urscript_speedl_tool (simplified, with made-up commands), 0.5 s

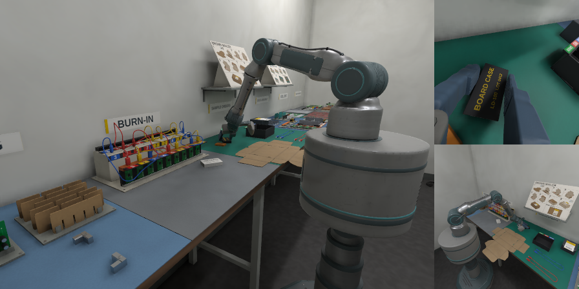R 79 354 1444, -7 62 78, 99 -6 13, 51. Base. Camera 1177, 0 27 96, 100 0 0

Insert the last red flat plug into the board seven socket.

speedl(in_tool([0.006, 0.010, -0.002, -0.24, 0.00, 0.17]), a=5)
rq_move(119)
set_base([0.000, 0.000, 0.000])
